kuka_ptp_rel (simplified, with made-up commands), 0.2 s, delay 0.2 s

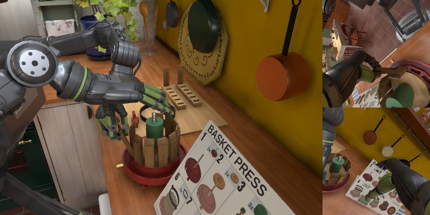R joints 119 76 -89 117 -93 61 -153, 478 -280 1223, 31 11 -94, 89 32 33, 96, tips 15 -12 123, 21 106 124, 4 106 125, -13 107 122, -28 104 102. L joints 103 3 -91 79 123 -73 -95, 415 -137 1083, 38 -24 -89, 90 33 29, 7, tips 15 -35 125, 24 -56 126, 6 -57 125, -10 -43 56, -22 -42 51. Torso joints 451. Base. Camera 512 -701 1502, 3 86 -51, 100 -4 -1

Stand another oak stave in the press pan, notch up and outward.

R: PTP_REL {A1 0.00, A2 0.05, A3 0.01, A4 -0.01, A5 0.04, A6 -0.01, A7 -0.06}
L: PTP_REL {A1 -0.12, A2 0.64, A3 0.15, A4 1.19, A5 0.16, A6 0.56, A7 0.59}
L: GRIP(0.0)
